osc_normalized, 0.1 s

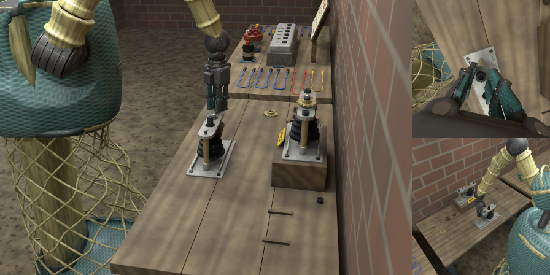R 563 -74 163, -1 0 -100, 73 -68 0, 28. Base. Camera 663 -1577 784, -8 89 -44, 100 8 -3

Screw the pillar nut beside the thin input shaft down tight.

[-0.002, 0.004, -0.001, 0.000, 0.000, 0.024, 0.50, 0.000, 0.000, 0.000]
